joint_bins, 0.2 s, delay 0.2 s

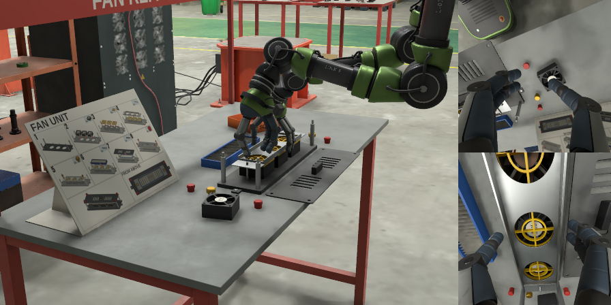R joints -27 17 65 -24 -48 -142, 582 0 75, 0 0 -100, -100 0 0, 104, tips 0 -61 145, 12 60 147, -12 60 147. L joints 10 -2 107 -32 -81 -126, 469 345 178, 0 0 -100, 42 91 0, 44, tips 0 31 145, 12 -30 146, -12 -30 146. Torso joints 836. Base. Camera -131 1616 647, 45 -83 -32, -88 -47 -1

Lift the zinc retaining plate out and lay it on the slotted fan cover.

128 128 128 128 128 128 179 128 136 128 128 121 128 128 120 128 128 128 128 128 128 128 89 128 128 128 128 128 128 128 128 128 128 128 128 128
